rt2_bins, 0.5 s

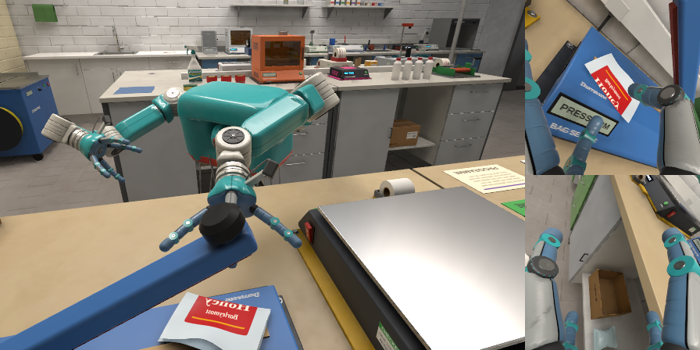R 519 -52 932, -27 88 -40, 96 24 -12, 126, tips 0 -73 123, 72 0 123, 0 72 123, -72 0 123. L 750 502 999, 77 51 -38, 31 21 93, 43, tips 0 31 123, 96 0 108, 0 -25 123, -96 0 108. Camera 1039 723 1297, -78 -46 -44, -51 86 0

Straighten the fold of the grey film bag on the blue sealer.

0 128 128 128 128 128 128 0 128 128 128 128 128 128 128 128 128 128 128 128 170 141 155 146 101 102 168 128 128 128 128 128 128 128 128 128 128 128 128
